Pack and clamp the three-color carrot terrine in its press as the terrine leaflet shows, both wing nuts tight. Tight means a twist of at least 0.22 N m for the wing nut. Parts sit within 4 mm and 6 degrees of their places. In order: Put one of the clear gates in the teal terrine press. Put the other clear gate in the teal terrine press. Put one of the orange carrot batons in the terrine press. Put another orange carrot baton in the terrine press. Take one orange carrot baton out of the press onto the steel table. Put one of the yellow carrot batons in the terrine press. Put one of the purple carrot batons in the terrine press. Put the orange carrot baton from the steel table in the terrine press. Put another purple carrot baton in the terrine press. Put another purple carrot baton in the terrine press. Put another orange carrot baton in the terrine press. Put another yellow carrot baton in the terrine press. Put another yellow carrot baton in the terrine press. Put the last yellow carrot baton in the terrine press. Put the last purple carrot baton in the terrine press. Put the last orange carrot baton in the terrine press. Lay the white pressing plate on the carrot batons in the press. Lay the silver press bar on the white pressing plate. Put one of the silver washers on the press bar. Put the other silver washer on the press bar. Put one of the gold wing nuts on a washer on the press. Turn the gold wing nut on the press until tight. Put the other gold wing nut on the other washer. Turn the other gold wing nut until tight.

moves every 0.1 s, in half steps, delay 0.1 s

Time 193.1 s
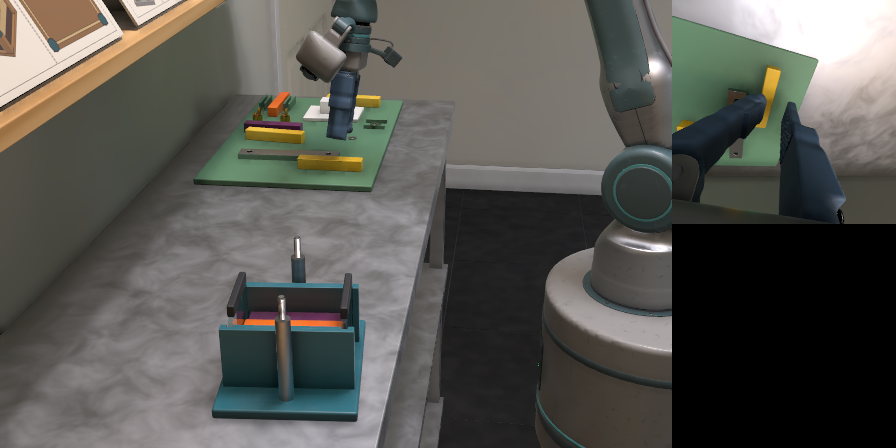C524 R497622615484598485481482403024e582524575

hold
hold
hold
hold
hold
R501498496
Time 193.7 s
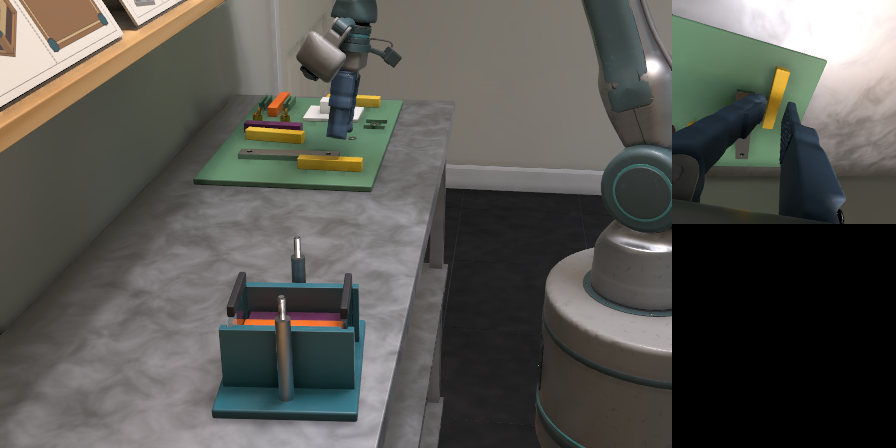C524 R497622617484598486480483403024e581524577

hold
R500498497
hold
hold
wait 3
R496510499
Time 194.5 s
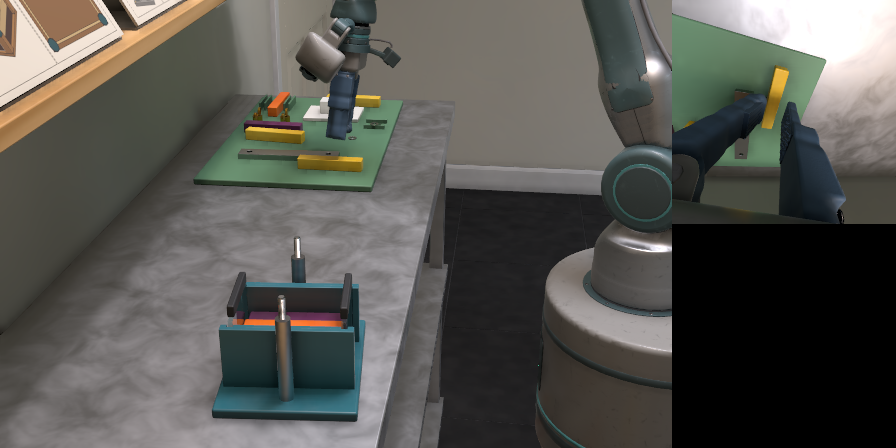C524 R497622617484598486480483403024e581524577

R488526498
R484538498498500499500
R484540498
R488536498
R497526498
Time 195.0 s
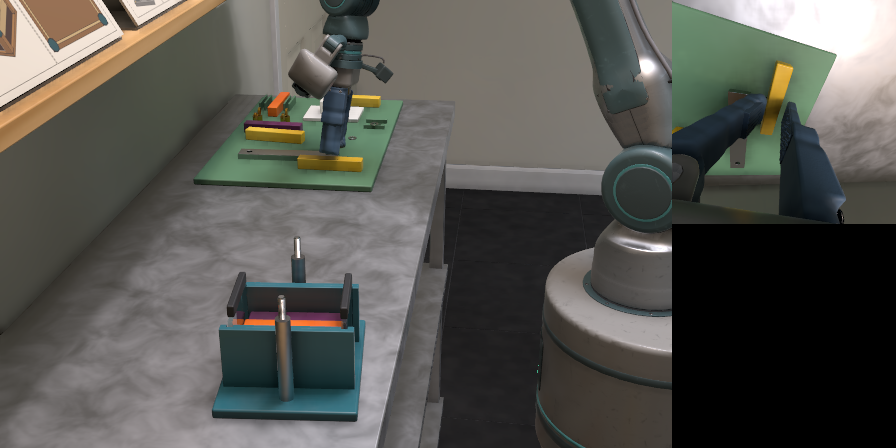C524 R493630617484598485480482404024e576527579

R501514498
R501502498
hold
R501496498500500500488
hold
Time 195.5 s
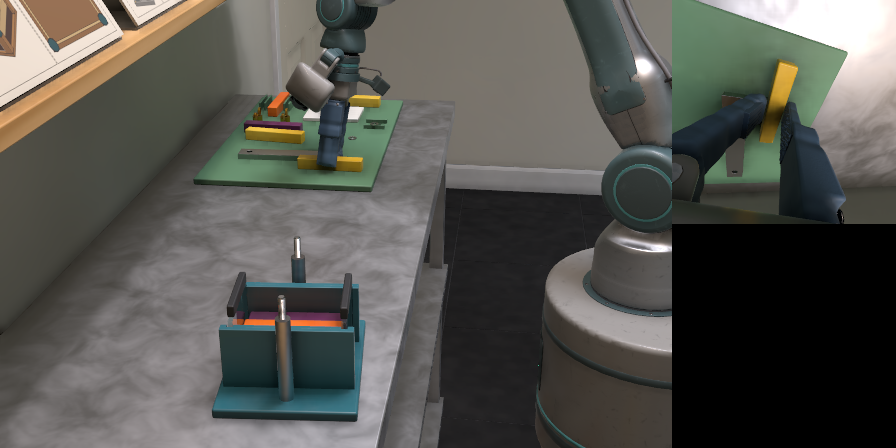C524 R493634617484598485480482404024e574528580

hold
hold
hold
R501498498502500501492
hold
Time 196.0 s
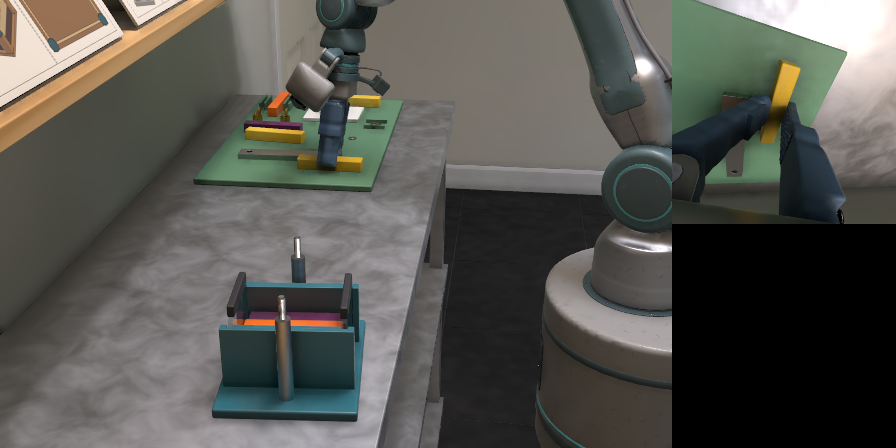C524 R493634616484598485480482404018e574528580

hold
hold
R500482500
R500464500
R503444500
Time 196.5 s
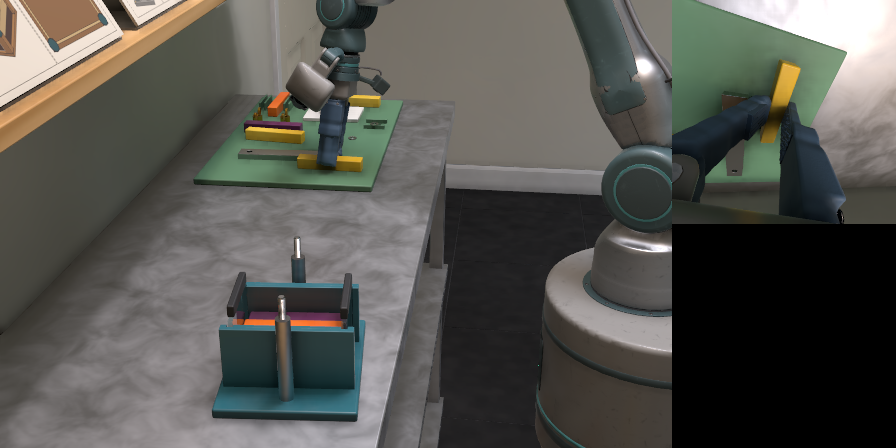C524 R492633617484598486480483403018e575527580

R502434497
R502442491
R499460482
R500474459498498499500
R498478432
